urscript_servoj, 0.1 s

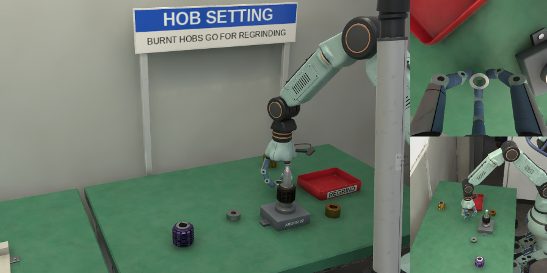R joints -20 30 100 -5 41 -102, 453 176 44, 0 0 -100, -58 82 1, 29, tips 0 -22 146, 21 12 146, -18 11 146. Torso joints 222. Camera -756 785 701, 90 -27 -35, -29 -96 0
servoj([-0.3512, 0.5177, 1.7468, -0.0829, 0.7189, -1.7798])
rq_move(204)
set_thumb([0.000, -0.022, 0.146])
set_index([0.021, 0.012, 0.146])
set_middle([-0.018, 0.011, 0.146])
set_torso([0.222])

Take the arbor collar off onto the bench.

servoj([-0.3488, 0.5557, 1.7522, -0.0872, 0.6723, -1.7647])
rq_move(230)
set_thumb([0.000, -0.002, 0.137])
set_index([-0.002, -0.002, 0.133])
set_middle([0.005, -0.003, 0.132])
